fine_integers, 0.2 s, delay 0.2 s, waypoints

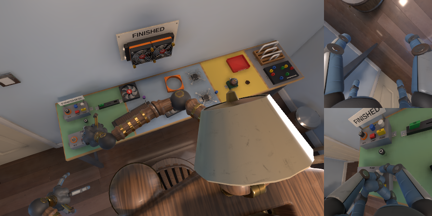R 471 493 931, 50 48 -72, -51 -51 -69, 0, tips 0 14 158, 18 1 178, 0 -24 113, -17 0 179. L 168 680 733, 18 -17 -97, -98 -6 -17, 195, tips 0 110 179, 110 0 179, 0 -110 179, -110 0 179. Base. Camera 75 211 2048, 37 -15 -92, -23 -97 7
47054,49331,93136,-22262,9289,-3945,0,0,1409,15758,1764,111,17826,1,-2408,11258,-1732,-50,17905,16766,68017,73288,-22530,21542,-3883,19540,0,10974,17883,10984,0,17878,2,-10983,17879,-10980,1,17880,0,0,0

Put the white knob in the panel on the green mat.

46971,49257,92538,-22201,9177,-3847,0,0,1614,15689,1200,106,17534,1,-2569,11308,-1070,-42,17592,16778,68006,73286,-22522,21528,-3890,19540,0,10974,17883,10984,0,17878,2,-10983,17879,-10983,1,17879,29,23,1
